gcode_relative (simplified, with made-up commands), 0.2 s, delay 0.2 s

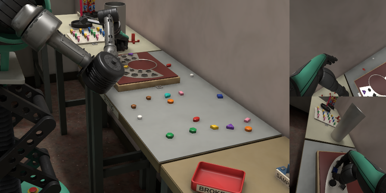R 439 95 46, 1 2 -100, 59 81 2, 7, tips 15 29 125, 16 60 126, 6 44 69, -10 41 61, -22 40 55. L 587 119 371, 0 0 -100, -100 0 0, 96, tips 15 12 123, 21 -106 124, 4 -106 125, -12 -107 122, -28 -104 102. Base. Camera -35 -1288 563, 37 83 -42, 92 -39 3

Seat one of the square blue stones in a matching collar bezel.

T1 G91 G1 X1.8 Y-5.3 Z10.1 A0.0 B0.0 C0.0 S18.6
T1 M100 (thumb) -0.1 -7.5 0.0
T1 M100 (index) -0.3 8.2 -0.1
T1 M100 (middle) 0.1 0.3 1.8
T1 M100 (ring) 0.1 -0.1 2.3
T1 M100 (little) -0.3 0.0 1.0
